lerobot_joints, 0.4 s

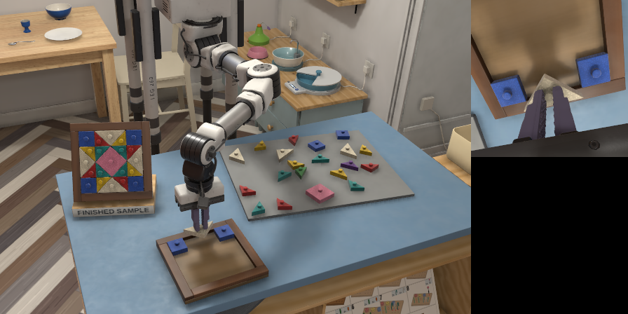R joints -14 95 95 69 84 87 -55, 831 -224 66, 0 0 -100, 0 -100 0, 11. Torso joints 678. Base. Camera 1810 -553 936, -77 33 -54, 39 92 1
{"j1.pos": -13.7, "j2.pos": 94.9, "j3.pos": 95.3, "j4.pos": 69.2, "j5.pos": 83.6, "j6.pos": 87.0, "j7.pos": -55.0, "grip.pos": 10, "t1.pos": 677.9, "forward.pos": 0.0, "left.pos": 0.0, "turn_left.pos": 0.0}

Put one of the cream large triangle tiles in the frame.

{"j1.pos": -13.3, "j2.pos": 94.2, "j3.pos": 95.8, "j4.pos": 68.6, "j5.pos": 84.0, "j6.pos": 86.3, "j7.pos": -54.8, "grip.pos": 0, "t1.pos": 677.9, "forward.pos": -0.2, "left.pos": 0.2, "turn_left.pos": 0.0}
